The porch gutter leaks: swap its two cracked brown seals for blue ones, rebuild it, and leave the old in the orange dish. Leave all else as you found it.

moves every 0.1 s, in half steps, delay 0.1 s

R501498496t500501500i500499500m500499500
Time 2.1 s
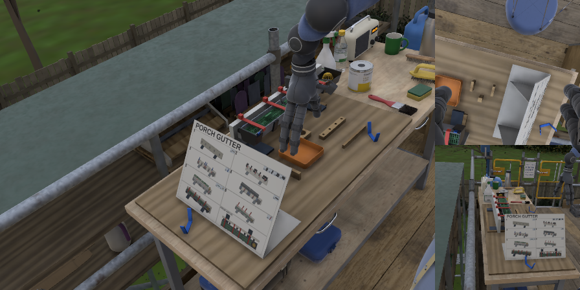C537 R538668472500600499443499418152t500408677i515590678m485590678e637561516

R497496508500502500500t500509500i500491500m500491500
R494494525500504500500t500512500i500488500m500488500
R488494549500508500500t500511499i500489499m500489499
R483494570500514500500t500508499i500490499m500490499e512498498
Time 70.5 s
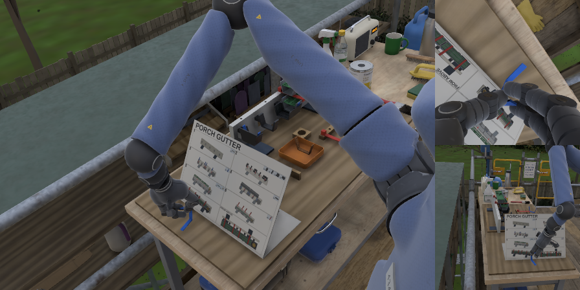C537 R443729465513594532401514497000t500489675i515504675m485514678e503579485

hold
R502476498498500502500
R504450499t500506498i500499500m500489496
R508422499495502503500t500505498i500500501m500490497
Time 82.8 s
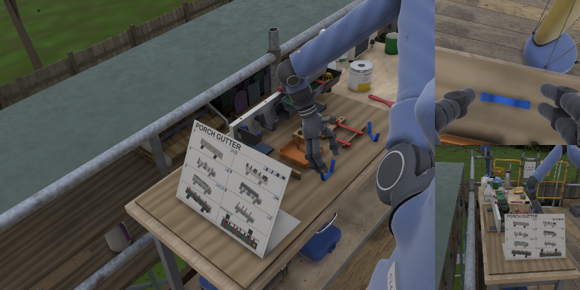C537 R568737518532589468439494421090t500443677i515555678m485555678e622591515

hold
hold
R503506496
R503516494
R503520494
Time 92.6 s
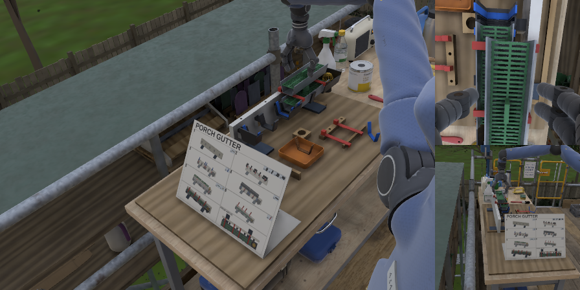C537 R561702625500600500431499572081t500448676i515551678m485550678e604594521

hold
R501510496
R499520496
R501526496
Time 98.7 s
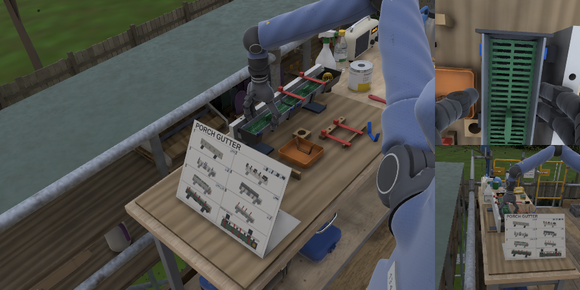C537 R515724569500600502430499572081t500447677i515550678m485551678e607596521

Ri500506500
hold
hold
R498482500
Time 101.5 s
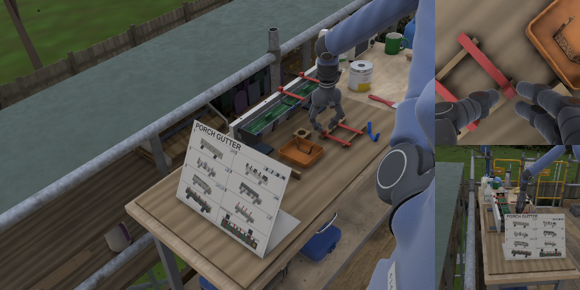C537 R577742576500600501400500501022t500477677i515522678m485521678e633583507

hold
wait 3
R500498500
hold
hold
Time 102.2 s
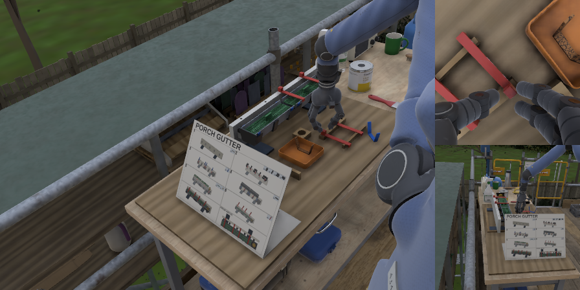C537 R577742576500600501400500501022t500477677i515522678m485521678e633584507

hold
R503506496
R503516494500498500500
R503520494
R503516496t500504500i500496500m500496500
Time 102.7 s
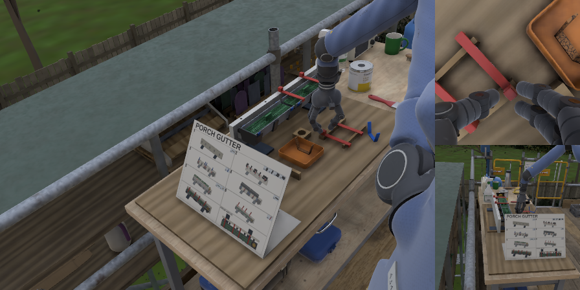C537 R577744576500600501400500501022t500477677i515522678m485521678e632585508

R500510498t500505500i500495500m500495500
R500504498t500505500i500495500m500495500
Rt500505500i500495500m500495500
Rt500502500i500495500m500495500
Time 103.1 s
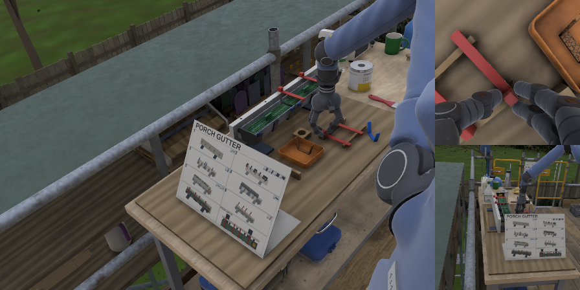C537 R577747576500600500400500500013t500482677i515517678m485518678e632586509

Rt500499500i500495500m500500499
R502498498i500495500
Rt500507497i500496498m500494498
Rt500518492i500490495m500486495
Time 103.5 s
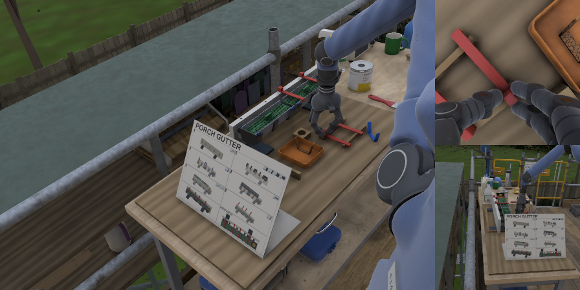C537 R577747576500600501400500500011t500481677i515513679m485517678e632586509

Rt500522490i500487493m500482494
Ri500486494
R503494496
R503482496
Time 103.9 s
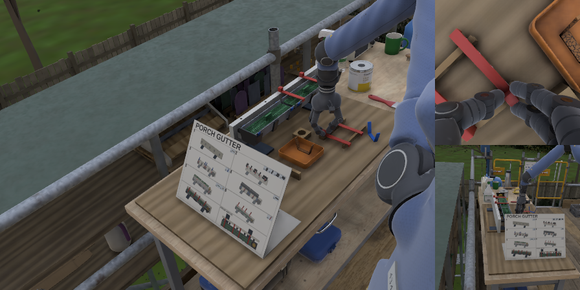C537 R578747576500600501400500500006t500485676i515512677m485515678e632586509

R500464498t500519492
R498442498
R494424497
R482408497500500502500e491462480
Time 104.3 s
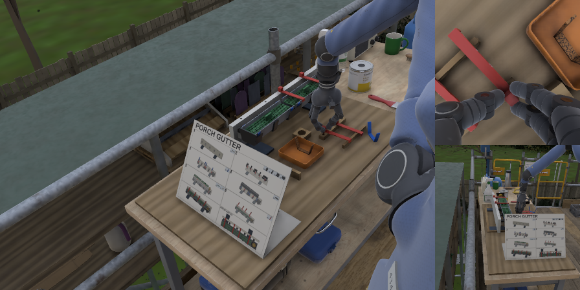C537 R577740576500600501400500500006t500485676i515512678m485515678e633583506

R466404497t500520490i500485493m500482492
R448410498t500523489i500483492m500480491
R433422499t500525487i500481491m500478490
R419440501t500526486i500480490m500477489
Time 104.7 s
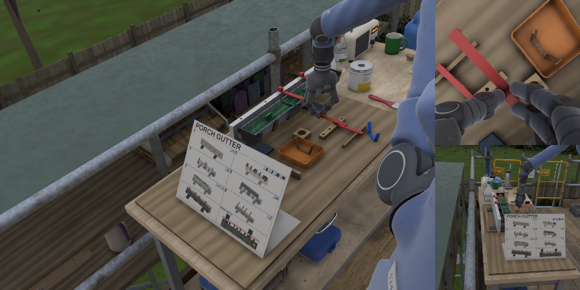C537 R570721575499600501400499500006t500485676i515512677m485515678e631573500

R409454500
R401468498500500502500m500477490
R399478500
R399488500500500502500t500521490i500484493m500481492
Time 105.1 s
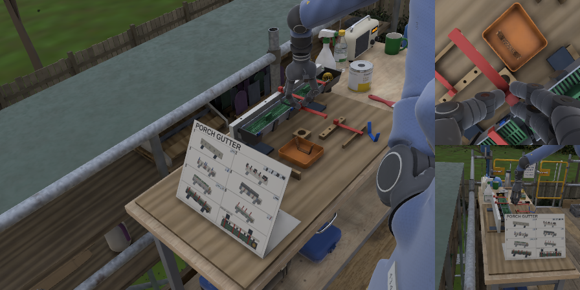C537 R550711576499600501400499500006t500485676i515512677m485515678e623572503

R397494500t500518492i500486494m500483493e431532541
R397496498500500502500e427532539
R397496500500500502500e427534537
R397498498e427538537
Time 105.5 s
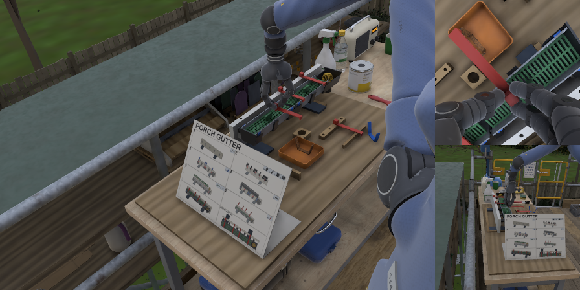C537 R530710576499600500400499500006t500485676i515512677m485515678e609576510

R399498498e424538534
R403498499e425536528
R413502498499500504500e427534523
R439506498e447528518
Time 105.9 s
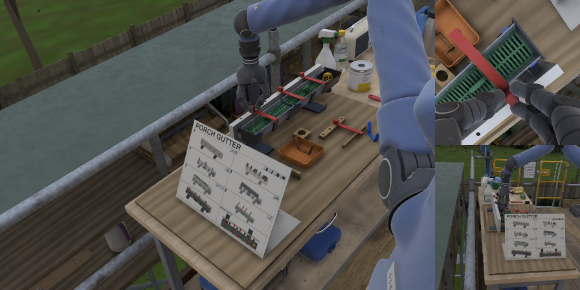C537 R508710576498600500400498500006t500485676i515512677m485515678e593582516

R468510499t500521490i500484493m500481492e467528517
R488504498502500502500t500524488i500482492m500479491
R498500498t500519491i500486494m500483493
Rt500518492
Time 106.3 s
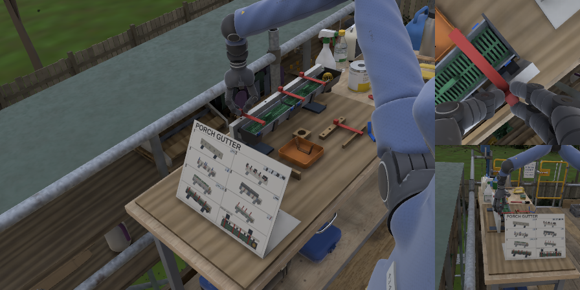C537 R496713577497600499400497500006t500485676i515512677m485515678e587585518

hold
hold
R503500496
R505504497
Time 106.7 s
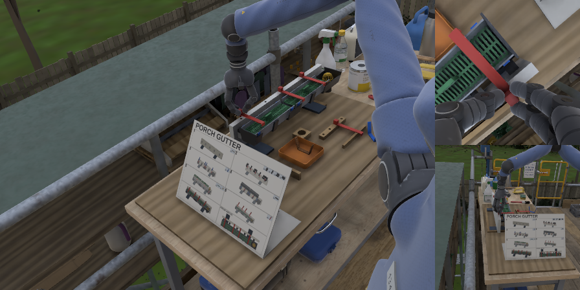C537 R495713577497600500400497500006t500485676i515512677m485515678e587585518

R505506497
R503508496
R503510496
R503512496
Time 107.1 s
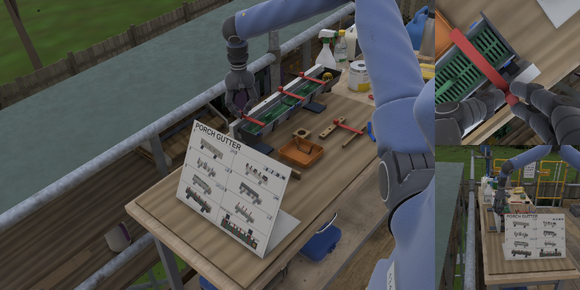C537 R496714576497600500400497500006t500485676i515512677m485515678e587586519

hold
hold
hold
hold
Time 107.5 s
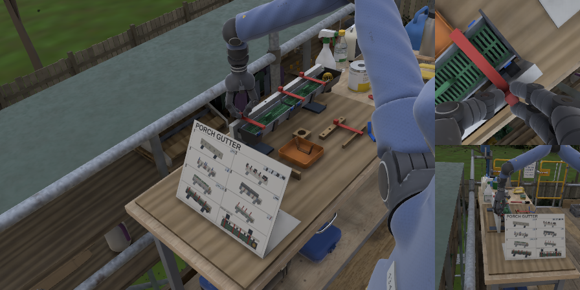C537 R496716576497600500400497500006t500485676i515512677m485515678e587587519

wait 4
R503508496
R503518496
R503526496
R503526496t500521490i500484493m500481492
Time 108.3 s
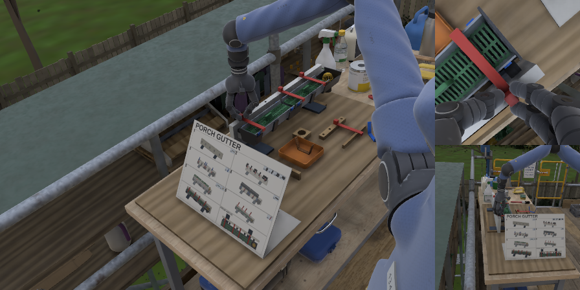C537 R496718577496600500400496500006t500485676i515512677m485515678e587588520

R503526494t500524488i500482492m500480492
R503524496t500527486i500481491m500478490
R503514496
R503504496
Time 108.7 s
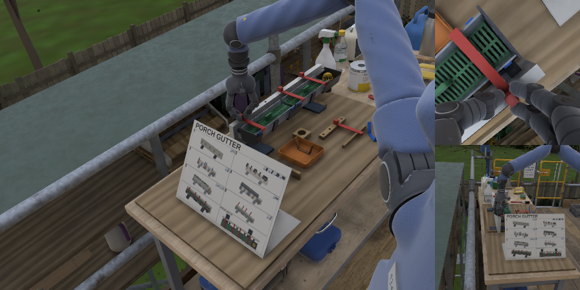C537 R496719577496600500400496500005t500486675i515512677m485515677e587589520

R503498494t500526487
R503494494
R503490494
hold
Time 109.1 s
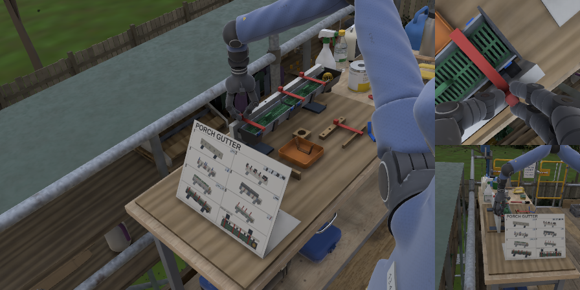C537 R496719577496600500400496500005t500486675i515512677m485515677e587589520

R501490494t500524488i500482492m500479491
Rt500526486i500480491m500477490
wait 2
R503492496t500514494i500490496m500488496
R503494496t500500501i500499500m500499500
Rt500498500i500501500m500501500
Rt500498500i500503500m500502500
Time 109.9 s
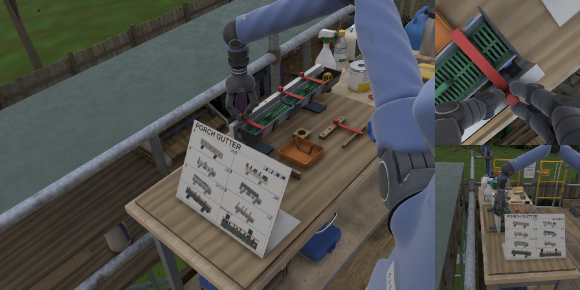C537 R496718577497600500400497500007t500485676i515513678m485516678e587589520

Rt500497499i500503499m500503499
Rt500495500i500506500m500505500
Ri500507500m500505500
Ri500505501m500504500
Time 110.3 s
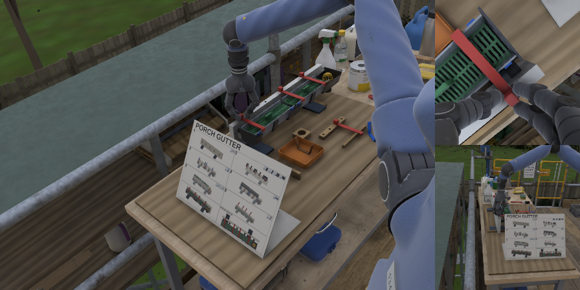C537 R496718576497600500400497500015t500481676i515517677m485519678e587589520

R503494496t500498500m500501500
R503478496m500499500
R505462497
R516462499
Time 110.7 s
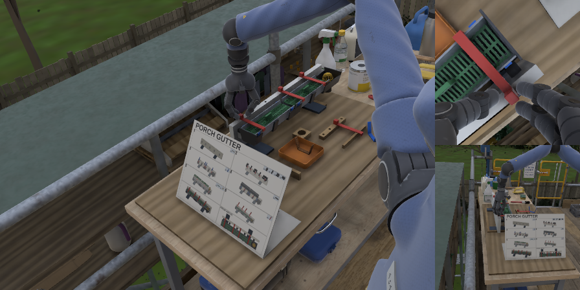C537 R496716576497600500400497500022t500477676i515522678m485522678e588588520

R534472501
R565482509e532488491
R593490513e549486488
R607494513e557488487
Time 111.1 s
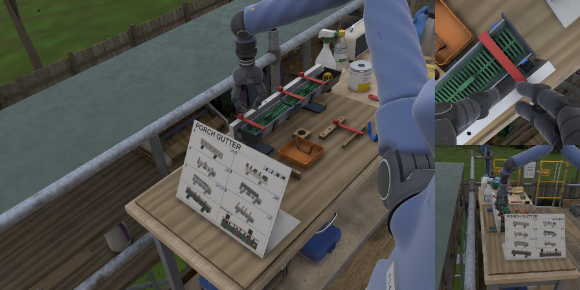C537 R506711578496600500400496500022t500477676i515522678m485522678e594583517

R611494514500502498500
R612496512
R611496514
R609496514
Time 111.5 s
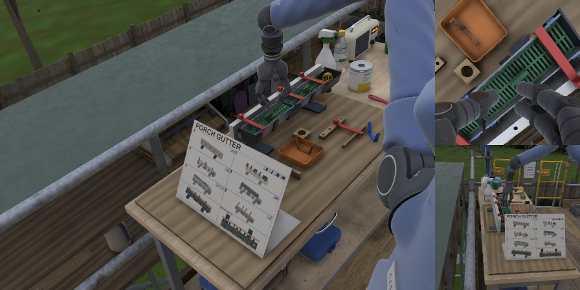C537 R530711581497600500400497501022t500477676i515522678m485522678e608579512

R611496514500500498500
R611498514e533488483
R611498514
R611504514501500496500
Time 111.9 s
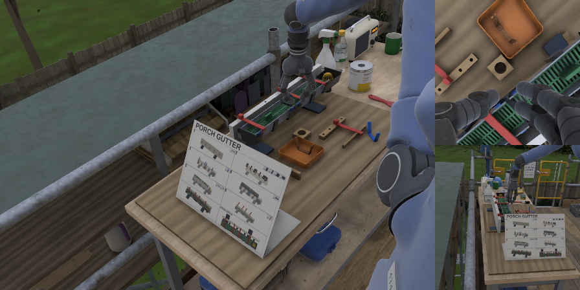C537 R554711585497600500400497501022t500477676i515522678m485522678e620574506

R609510514
R607524513
R603536513
R591554513
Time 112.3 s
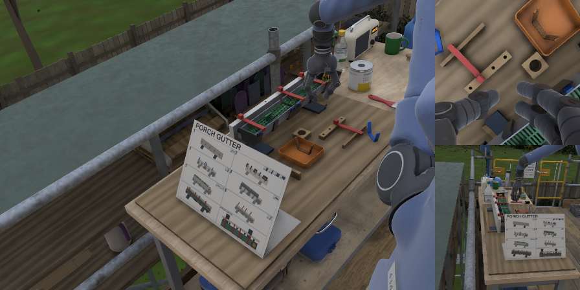C537 R577715589498600500400498501022t500477676i515522678m485521678e629573502

R577568510
R558584505
R538590502502500498500
R518576499
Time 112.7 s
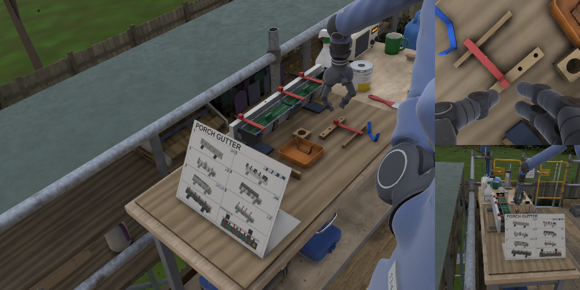C537 R592731591499600500400499501022t500477676i515522678m485521678e634580504

R509552497
R503526496
hold
hold
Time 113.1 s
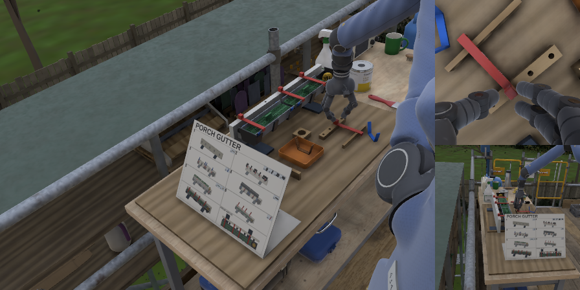C537 R594742591499600501400499501022t500477676i515522678m485521678e635586508

R500496498
hold
hold
R500498498
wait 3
R502508498
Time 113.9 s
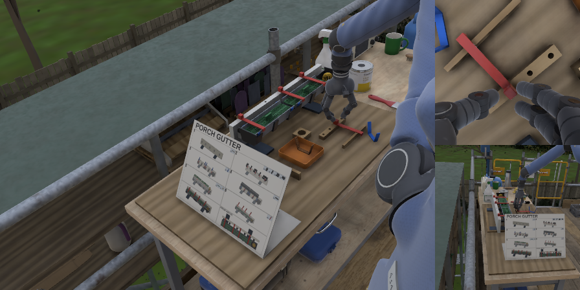C537 R594742591499600501400499501022t500477676i515522678m485521678e634587508

R502518498500498500500
R502520498
R502514498t500503501i500495500m500496500
R502508498t500504501i500494500m500495500
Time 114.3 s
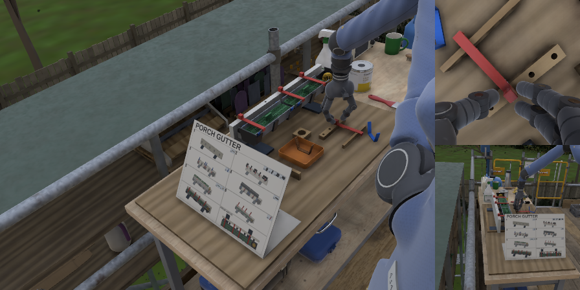C537 R594745591499600501400499500022t500477676i515522678m485521678e634589509

R500504498t500504500i500494500m500495500
Rt500506500i500494500m500495500
Rt500506500i500494500m500495500
Rt500501500i500494500m500499500
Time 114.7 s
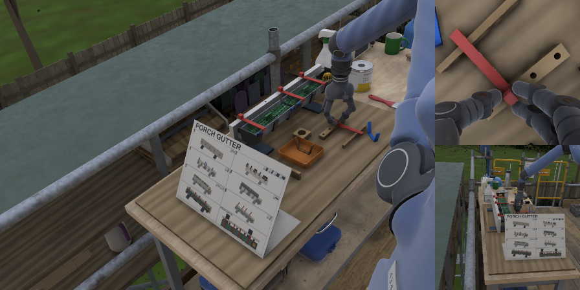C537 R594747592499600501400499500013t500481677i515516678m485517678e634590510

Rt500506497i500495498m500495498
Rt500517492i500488494m500487494
Rt500526487i500481490m500481491
Rt500520491i500485493m500485494
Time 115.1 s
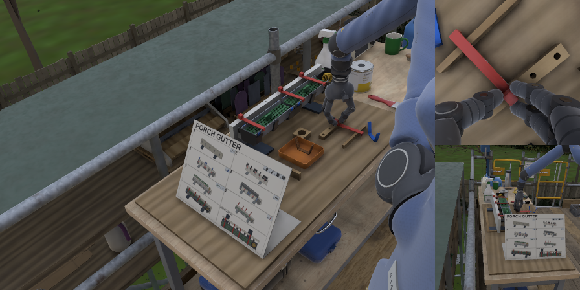C537 R594747592499600501400499500008t500483676i515513678m485515678e634590510

Rm500485494
R503494496
R503482496
R500464498
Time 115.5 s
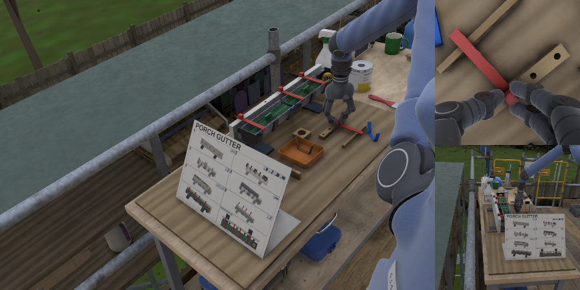C537 R594747591499600501400499500006t500484676i515512678m485514677e634590510

R498440498t500520491i500484493m500484494
R494420499
R484406501t500521490i500483492m500483493
R469402503t500523489i500482492m500482493
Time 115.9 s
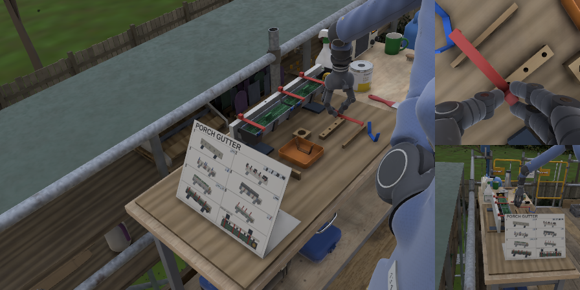C537 R593735592499600501400499500006t500484676i515512678m485514678e634583506

R448410506t500525487i500480490m500480491
R432422509498500502500t500527486i500479489m500479490e452484508
R417440513
R406456515i500479490
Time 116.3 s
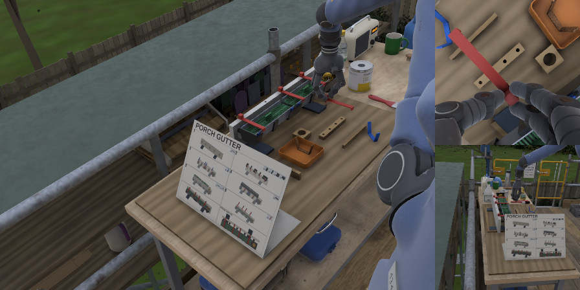C537 R580715594499600501400499500006t500485676i515512678m485514678e629575503

R398472514500500502500
R398484514
R398490514500500502500
R397496514
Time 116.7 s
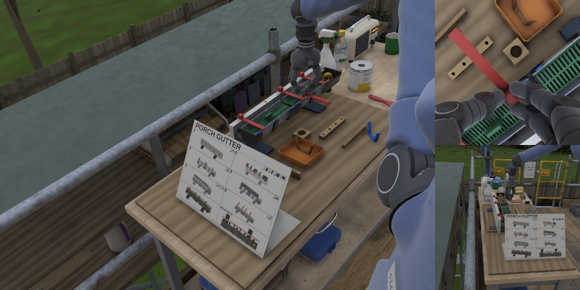C537 R558710597498600500400498500006t500485676i515512678m485514677e618576508

R396498516500500502500
R396498516e423538536
R401498512e422538534
R411500510502500502500e428538529
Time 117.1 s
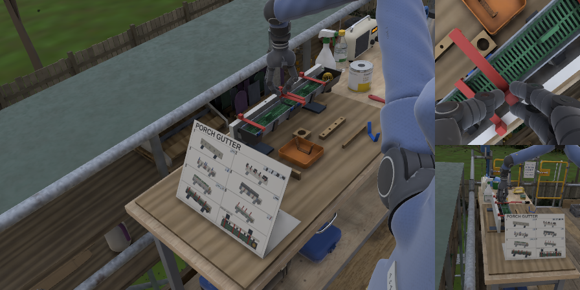C537 R538710601498600499400498500006t500485676i515512678m485514677e603581515

R438506508e448536524
R467510503e465530519
R490506500500500502500
R498500498
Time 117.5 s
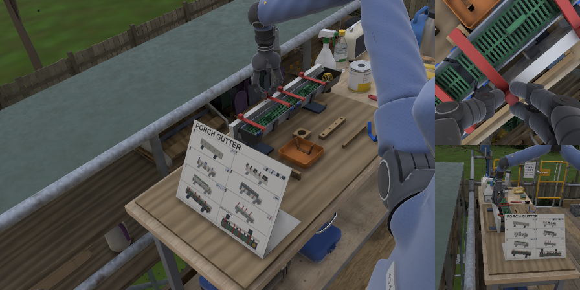C537 R523713603498600499400498500006t500485676i515512678m485514677e593586518

hold
R501494496502500502500
hold
R503496496
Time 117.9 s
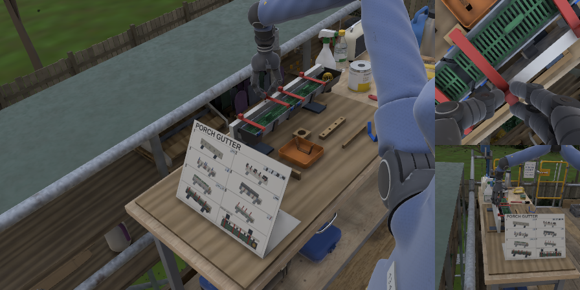C537 R522712603496600500400496500006t500485676i515512678m485514677e593586518

hold
R503500496
R502504498
R502506498
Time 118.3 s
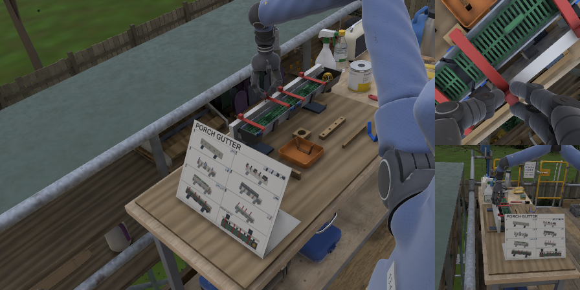C537 R523713603496600500400496500006t500485676i515512678m485514677e593586518

R502508498
R503510496
R503510496
R503506496
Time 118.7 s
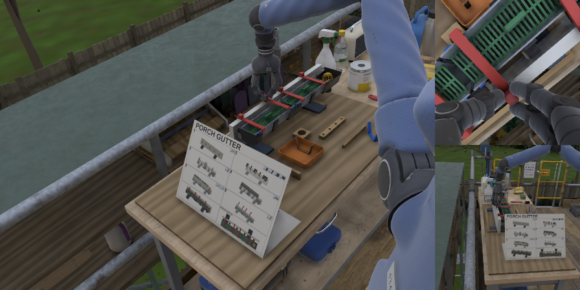C537 R523716603496600500400496500006t500485676i515512678m485514677e593588519

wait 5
R503496496
hold
hold
R503506496
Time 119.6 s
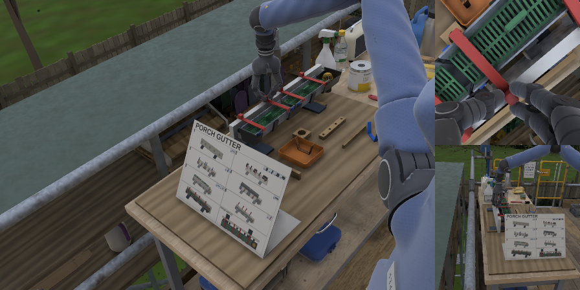C537 R523716603496600500400496500006t500485676i515512678m485514677e594589519

R503518496
R503526496
R503526496
R503526496
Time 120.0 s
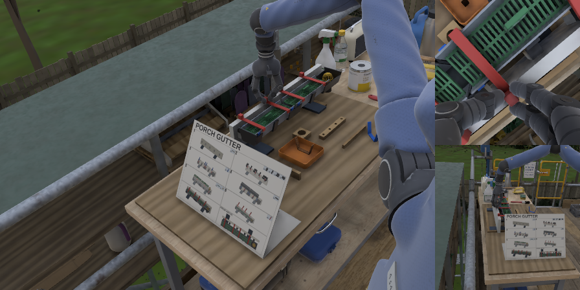C537 R523718603496600500400496500005t500485676i515512677m485514677e594590520

R503524496
R503516496
R503504496
R503498496
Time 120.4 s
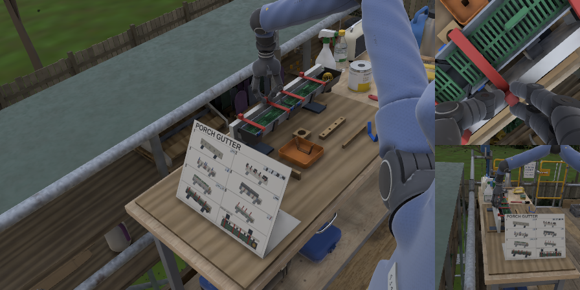C537 R523719603496600500400496500005t500485675i515512677m485514677e594591521

R503494496
R503492494
hold
R501492496
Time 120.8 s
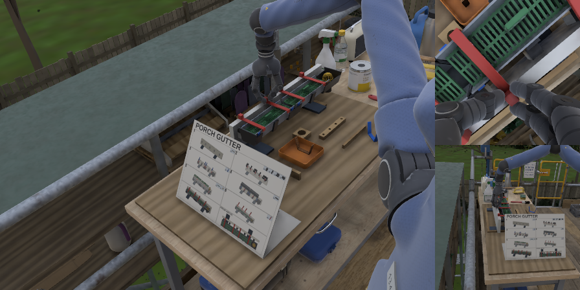C537 R523718603496600500400496500005t500485675i515512678m485514677e594590520

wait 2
R503494496t500514494i500489496m500489496
R503496496t500500499i500499500m500499500
Rt500499500i500501500m500501500
R503496496t500498500i500503500m500502500
Rt500497500i500504500m500504500
Rt500495500i500507500m500505500
Ri500507500m500506500
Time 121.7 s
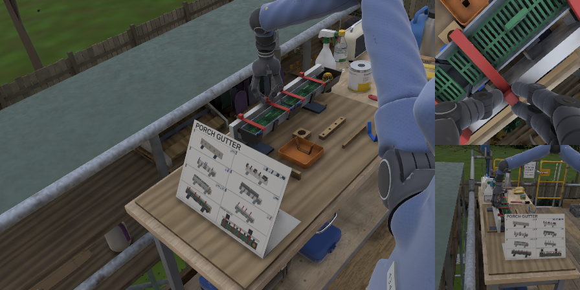C537 R523718603496600500400496500012t500482676i515516678m485517678e594590520

Ri500504500m500504500
R503494496m500501500
R503482496
R504470499t500499501
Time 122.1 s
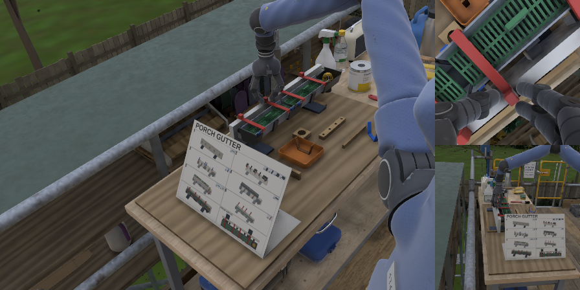C537 R523718603496600500400496500021t500478676i515521678m485522678e594590520

R511462508
R523464520500500498500
R543476537
R558490552501502496500e472516510
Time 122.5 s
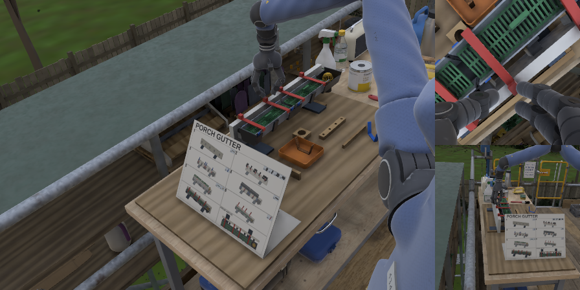C537 R524712605496600500400496500022t500477677i515521678m485522678e594587518

R564498557e469522513
R558498552503500496500
R541504535
R525508518
